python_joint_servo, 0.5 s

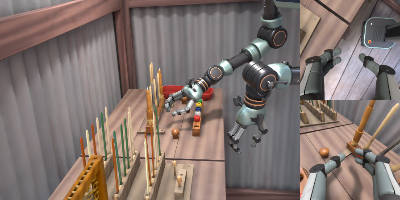R joints -21 7 92 42 -10 34, 483 -257 83, 89 10 -45, 25 -92 29, 22, tips 0 -20 145, 12 20 147, -12 19 147. L joints 2 -5 98 8 -100 1, 429 161 107, 0 -22 -98, -100 0 0, 41, tips 0 30 146, 12 -28 147, -12 -28 146. Torso joints 857. Base. Camera 993 929 613, -31 -88 -35, -93 36 -7
right.servo_j([-0.362, 0.129, 1.606, 0.727, -0.174, 0.596])
right.gripper.move(0.022)
right.move_thumb(0.000, -0.020, 0.145)
right.move_index(0.012, 0.020, 0.147)
right.move_middle(-0.012, 0.019, 0.147)
left.servo_j([0.037, -0.080, 1.715, 0.146, -1.745, 0.026])
left.gripper.move(0.041)
left.move_thumb(0.000, 0.030, 0.146)
left.move_index(0.012, -0.028, 0.147)
left.move_middle(-0.012, -0.028, 0.146)
torso.move(0.857)
base.move(0.000, 0.000, 0.000)

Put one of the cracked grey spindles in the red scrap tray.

right.servo_j([-0.331, 0.043, 1.468, 0.849, 0.182, 0.606])
right.move_thumb(0.000, -0.020, 0.146)
right.move_middle(-0.012, 0.020, 0.147)
left.move_index(0.012, -0.029, 0.147)
left.move_middle(-0.012, -0.029, 0.146)
